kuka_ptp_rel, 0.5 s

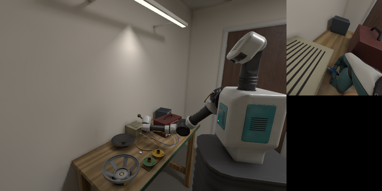R joints 31 19 52 -26 -82 121, 504 -535 23, 31 -18 -93, -51 -86 0, 0, tips 18 35 107, 19 55 108, 7 45 63, -10 43 56, -22 42 51. Torso joints 439. Base. Camera 328 620 646, 17 -96 -22, -98 -18 0

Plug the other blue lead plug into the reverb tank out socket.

PTP_REL {A1 0.15, A2 0.47, A3 0.48, A4 0.45, A5 -0.24, A6 -0.96}
GRIP(0.0)
SET_thumb({thumb_x 0.1, thumb_y -0.9, thumb_z 1.0})
SET_index({index_x 0.2, index_y 0.1, index_z 1.0})
